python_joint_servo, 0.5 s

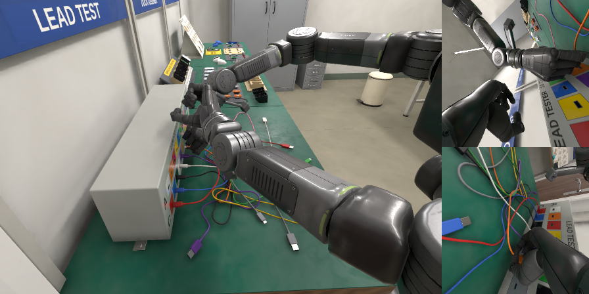R joints 94 48 -101 77 109 -39 -81, 638 -257 24, 52 -15 -84, 6 99 -14, 0, tips 18 41 106, 20 50 107, 7 45 63, -10 43 56, -22 41 51. L joints 88 8 -94 68 -107 -17 111, 656 -186 207, 89 -46 2, 45 86 -22, 10, tips 18 -29 106, 17 -65 108, 6 -43 74, -10 -41 66, -22 -39 60. Torso joints 219. Base. Camera 572 330 431, -3 -83 -56, -100 5 -2
right.servo_j([1.636, 0.845, -1.755, 1.350, 1.908, -0.683, -1.407])
right.gripper.move(0.000)
right.move_thumb(0.018, 0.041, 0.106)
right.move_index(0.020, 0.050, 0.107)
right.move_middle(0.007, 0.045, 0.063)
right.move_ring(-0.010, 0.043, 0.056)
right.move_little(-0.022, 0.041, 0.051)
left.servo_j([1.533, 0.141, -1.648, 1.186, -1.863, -0.302, 1.929])
left.gripper.move(0.010)
left.move_thumb(0.018, -0.029, 0.106)
left.move_index(0.017, -0.065, 0.108)
left.move_middle(0.006, -0.043, 0.074)
left.move_ring(-0.010, -0.041, 0.066)
left.move_little(-0.022, -0.039, 0.060)
torso.move(0.219)
base.move(0.000, 0.000, 0.000)

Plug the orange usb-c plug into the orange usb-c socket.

right.servo_j([1.662, 0.833, -1.799, 1.372, 1.821, -0.659, -1.324])
right.move_thumb(0.019, 0.055, 0.097)
right.move_index(0.022, 0.037, 0.098)
right.move_middle(0.006, 0.045, 0.063)
right.move_ring(-0.010, 0.043, 0.057)
right.move_little(-0.021, 0.042, 0.052)
left.gripper.move(0.009)
left.move_thumb(0.018, -0.029, 0.107)
left.move_index(0.017, -0.064, 0.107)
left.move_little(-0.021, -0.039, 0.060)
